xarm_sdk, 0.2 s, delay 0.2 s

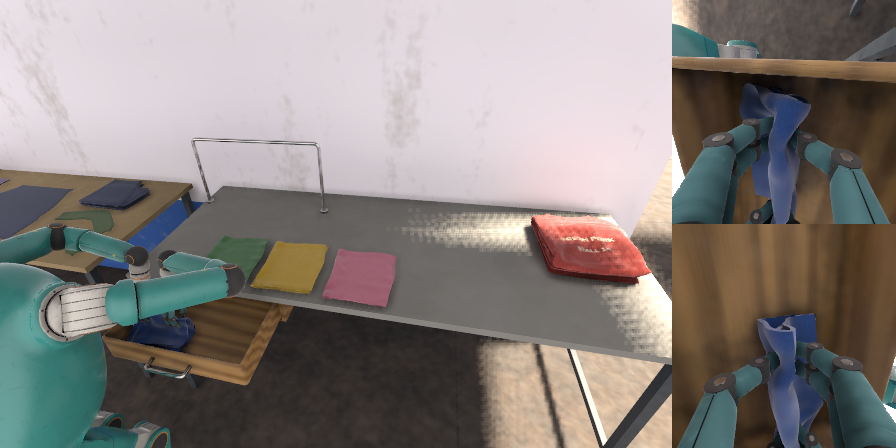R 338 -150 744, -27 0 -96, -96 0 27, 7, tips 0 -11 144, 12 13 147, -12 12 147. L 338 -19 743, -28 0 -96, 96 1 -28, 7, tips 0 10 144, 12 -15 147, -12 -14 147. Base. Camera -324 -951 1683, 80 24 -55, 25 -97 -6
right.set_servo_cartesian([337.6, -149.7, 744.3, 164.2, -0.2, -89.8])
right.set_gripper_position(46)
right.move_thumb(0.0, -11.2, 144.3)
right.move_index(11.5, 13.1, 146.9)
right.move_middle(-11.5, 12.3, 147.0)
left.set_servo_cartesian([337.5, -19.1, 743.3, -163.9, -0.4, 90.5])
left.set_gripper_position(50)
left.move_thumb(0.0, 10.0, 144.4)
left.move_index(11.5, -14.6, 146.5)
left.move_middle(-11.5, -14.5, 146.9)
base.move(0.0, 0.0, 0.0)

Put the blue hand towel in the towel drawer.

right.set_servo_cartesian([361.3, -150.5, 728.7, 167.9, 0.1, -89.8])
right.set_gripper_position(3)
right.move_thumb(0.0, -0.7, 140.0)
right.move_index(11.5, 2.6, 142.8)
right.move_middle(-11.5, 0.8, 142.3)
left.set_servo_cartesian([360.8, -19.2, 726.7, -167.6, -0.6, 90.5])
left.set_gripper_position(2)
left.move_thumb(0.0, -0.8, 139.0)
left.move_index(11.5, -5.0, 142.4)
left.move_middle(-11.5, -3.3, 142.7)
base.move(0.1, 0.0, 0.0)
